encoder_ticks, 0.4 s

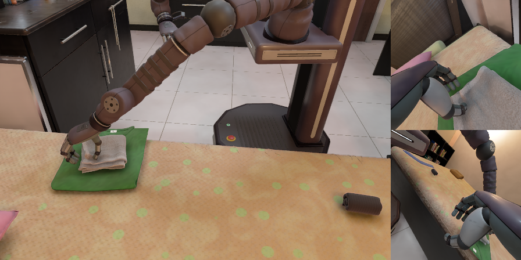R joints 13 59 39 100 3 37 -96, 480 88 220, -9 28 -96, -31 90 30, 45, tips 15 12 140, 21 72 141, 4 72 140, -12 73 136, -27 75 121. L joints 37 78 16 53 -72 3 27, 776 503 54, 13 1 -99, -99 -10 -13, 42, tips 15 -14 139, 21 -70 140, 4 -70 141, -12 -71 136, -27 -73 121. Torso joints 409. Camera 434 1229 690, -2 -80 -59, -100 3 0
2199,2723,2490,3191,2079,2468,953,45,15,12,140,21,72,141,4,72,140,-12,73,136,-27,75,121,2470,2932,2229,2653,1233,2080,2357,42,15,-14,139,21,-70,140,4,-70,141,-12,-71,136,-27,-73,121,409

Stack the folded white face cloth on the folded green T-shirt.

2199,2723,2490,3191,2079,2468,953,46,15,12,140,21,73,141,4,72,140,-12,73,135,-27,75,121,2450,2852,2178,2725,1274,2068,2381,42,15,-13,139,21,-70,140,4,-71,140,-13,-71,136,-28,-73,121,409
